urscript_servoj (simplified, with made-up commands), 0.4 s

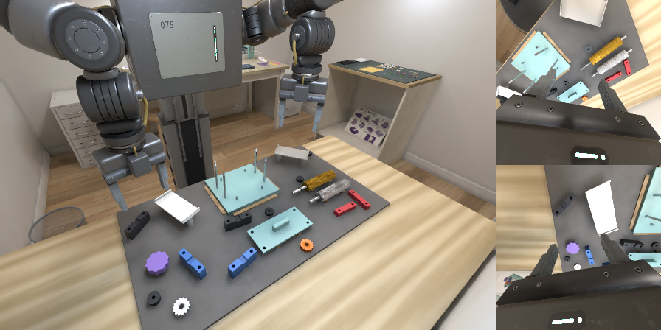R joints 115 33 -124 119 -64 10 157, 468 -249 159, 0 -1 -100, -25 97 -1, 80. L joints 117 24 -110 117 -71 18 132, 465 164 223, 1 0 -100, 76 65 0, 80. Torso joints 769. Base. Camera 880 -238 497, -69 41 -59, 50 87 1
right: servoj([2.0144, 0.5721, -2.1590, 2.0707, -1.1103, 0.1676, 2.7468])
right: rq_move(70)
left: servoj([2.0419, 0.4157, -1.9218, 2.0438, -1.2392, 0.3078, 2.3116])
left: rq_move(70)
set_torso([0.769])
set_base([0.000, 0.000, 0.0000])

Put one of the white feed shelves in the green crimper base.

right: servoj([1.8763, 0.4356, -2.1391, 2.1486, -1.0629, 0.0040, 2.8139])
left: servoj([1.9745, 0.5017, -1.9750, 2.2105, -1.1980, 0.1633, 1.7841])
set_base([0.000, 0.000, 0.0003])
